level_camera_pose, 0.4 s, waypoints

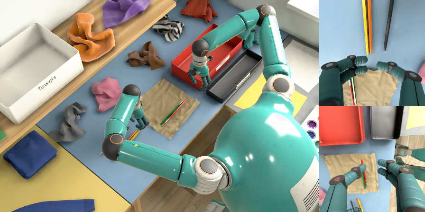R 121 1478 1144, 1 100 -1, 76 -2 -65, 27, tips 0 -22 146, 12 21 147, -12 21 147. L -162 1559 992, 0 100 2, -77 -1 64, 17, tips 0 18 129, 12 -17 131, -12 -16 130. Base. Camera 1614, -3 82 57, 100 4 0
R530870536501600499576498435027t500500500i500500500m500500500 L459890498500600502423499564017t500500500i500500500m500500500 B500500500

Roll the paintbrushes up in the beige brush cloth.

L437894486499600501424499565017
